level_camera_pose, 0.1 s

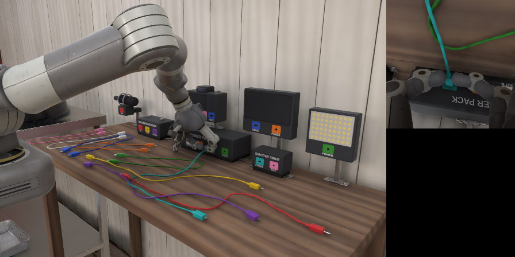R 39 353 1055, 39 89 23, -69 12 71, 8, tips 0 -19 159, 30 121 160, 0 12 158, -30 126 155. Base. Camera 392, 0 25 97, 100 0 0
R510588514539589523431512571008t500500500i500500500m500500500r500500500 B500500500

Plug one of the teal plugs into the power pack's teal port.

R510588515542588522436512575000t500516489i500505494m500481489
